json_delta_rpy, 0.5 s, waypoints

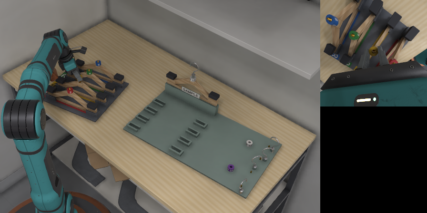R 540 184 131, 24 -23 -94, -68 -73 0, 24. Camera -612 -798 1376, 65 32 -69, 46 -89 3

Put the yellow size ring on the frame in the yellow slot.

{"arm": {"position": {"x": -0.4, "y": -0.5, "z": -19.4}, "rotation": {"roll": 0.1, "pitch": 0.0, "yaw": 0.0}, "grip": 0.00}}
